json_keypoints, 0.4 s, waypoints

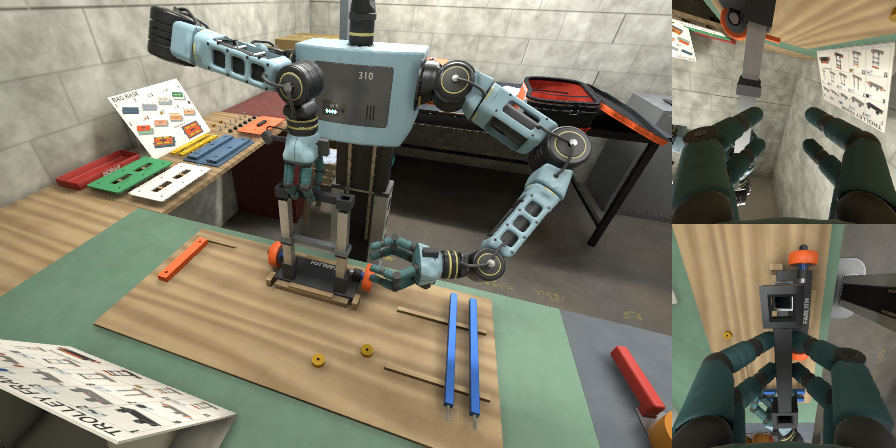R 371 -21 302, 0 2 -100, -100 1 0, 10, tips 19 -14 130, 19 12 130, -19 13 131, -19 -13 131. L 410 155 186, 22 -97 -6, 95 23 -21, 39, tips 18 28 131, 19 -28 131, -19 -28 131, -19 28 131. Base. Camera 927 222 652, -78 -24 -58, -31 95 3
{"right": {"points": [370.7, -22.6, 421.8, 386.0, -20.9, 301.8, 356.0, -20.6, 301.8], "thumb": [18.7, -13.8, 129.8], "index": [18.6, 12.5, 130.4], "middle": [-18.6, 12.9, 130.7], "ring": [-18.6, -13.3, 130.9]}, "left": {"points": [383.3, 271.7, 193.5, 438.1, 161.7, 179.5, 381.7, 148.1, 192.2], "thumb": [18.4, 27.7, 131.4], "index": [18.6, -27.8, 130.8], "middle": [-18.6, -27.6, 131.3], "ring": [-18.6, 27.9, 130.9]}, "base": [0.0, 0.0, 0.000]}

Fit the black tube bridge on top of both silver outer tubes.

{"right": {"points": [372.1, -23.4, 416.7, 381.4, -21.4, 296.7, 361.4, -20.9, 296.8], "thumb": [18.7, -0.4, 123.8], "index": [18.6, -9.5, 118.7], "middle": [-18.6, -10.2, 118.9], "ring": [-18.6, 10.0, 119.1]}, "left": {"points": [383.3, 272.3, 193.4, 438.1, 162.4, 179.4, 381.8, 148.7, 192.1], "index": [18.6, -28.0, 130.8], "middle": [-18.6, -28.2, 131.2], "ring": [-18.6, 28.1, 130.9]}}
